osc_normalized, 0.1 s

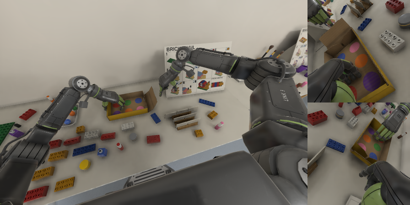R 488 -216 76, 1 -21 -98, 1 98 -21, 57, tips 15 -2 126, 15 96 126, 6 43 73, -10 40 65, -21 39 59. L 492 110 18, 1 7 -100, 1 100 7, 62, tips 15 -5 124, 22 -81 124, 4 -84 124, -13 -80 122, -28 -81 109. Base. Head -15 51. Camera 93 -21 515, 60 -16 -78, -26 -97 0

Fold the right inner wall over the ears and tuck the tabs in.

[0.001, 0.083, -0.005, 0.048, 0.002, 0.000, -0.11, 0.000, 0.026, 0.007, 0.000, -0.027, 0.004, 0.000, 0.000, -0.007, 0.001, 0.003, -0.006, -0.003, 0.003, -0.008, 0.000, 0.000, 0.000, 0.000, 0.000, 0.000, -0.30, 0.000, 0.000, 0.000, 0.000, 0.000, 0.000, 0.000, 0.000, 0.000, 0.000, 0.000, 0.000, 0.000, 0.000, 0.000, 0.000, 0.000, 0.000, 0.000, 0.000]
